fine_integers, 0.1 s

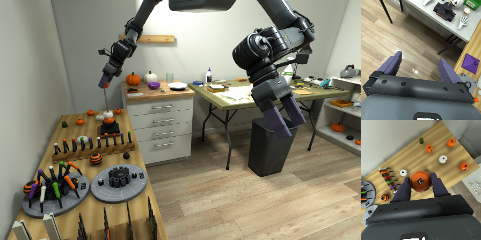R 409 -244 1024, 41 -38 -83, -68 -73 0, 52. L 236 631 1086, -9 64 -77, 99 14 0, 94. Base. Camera 715 817 1297, -55 -72 -42, -80 60 2
40930,-24435,102430,26200,-10334,7962,5173,23622,63056,108640,-16730,-19208,-6070,9400,0,0,0

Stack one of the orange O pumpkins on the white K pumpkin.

40806,-24366,101230,26211,-10337,7963,4684,23624,63065,108646,-16729,-19207,-6072,9400,-7,-4,1
